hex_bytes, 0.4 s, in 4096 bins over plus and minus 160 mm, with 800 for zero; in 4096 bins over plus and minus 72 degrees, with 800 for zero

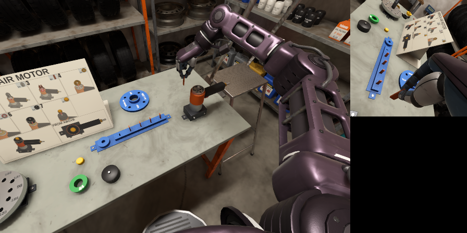R 33 348 459, -6 100 -1, -98 -6 -16, 0, tips 12 34 104, 14 46 106, 6 37 56, -8 34 50, -18 34 46. Base. Camera 581, 0 79 61, 100 0 0

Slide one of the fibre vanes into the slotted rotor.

7445418F77EF7FD84DFFF800800800800800800800800800800800800800800800800800800
